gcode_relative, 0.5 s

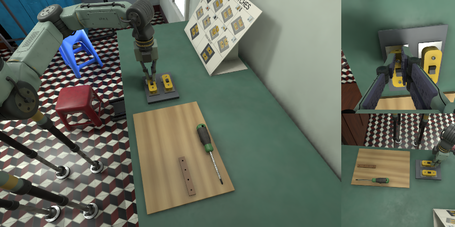R 617 210 55, 1 -1 -100, 100 3 1, 11. Camera 650 -358 552, 5 58 -81, 99 -11 -2

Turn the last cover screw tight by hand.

G91 G1 X-3.0 Y-0.3 Z0.0 A-0.1 B0.2 C30.7 S12.0
